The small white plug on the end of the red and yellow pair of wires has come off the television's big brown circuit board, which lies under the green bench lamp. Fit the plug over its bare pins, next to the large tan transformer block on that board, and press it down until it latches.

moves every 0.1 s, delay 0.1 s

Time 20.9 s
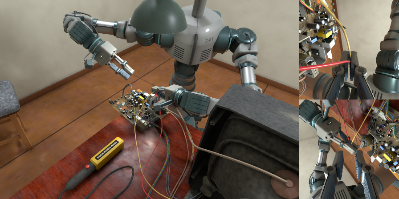C540 R484607411577558472446582519020e416594499 L513630414443542571475409534001e614636403

L502504506485499488500
L502504506485500489500
L502504506485500489500
L502505506485500488500
L501506506486501488500
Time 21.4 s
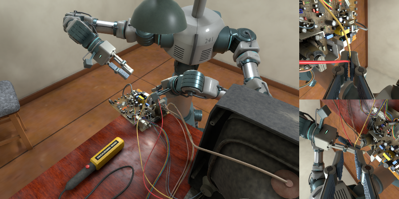C540 R484607411577558472446582519020e416594499 L514633417454571554458429557001e613623398

L500506505486501488500
L500506505486500488500
L501506505485500488500e485473496
L501506505485501487500
L501506504486501487500
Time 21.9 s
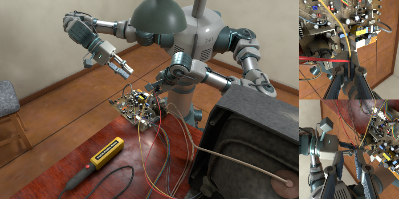C540 R484607411577558473446582519020e416594499 L514637419472591532446458573001e606610396

L500506504487500489500
L500505504488500490500
L501503504491500492500
L501501503494500495500
L501500502497501498500
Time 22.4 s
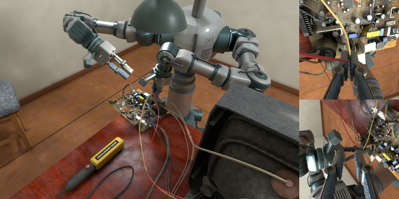C540 R484607411577558472446582519020e416594499 L513640421488598513442482579001e597602397

R502498501
hold
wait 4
L502498501
hold
hold
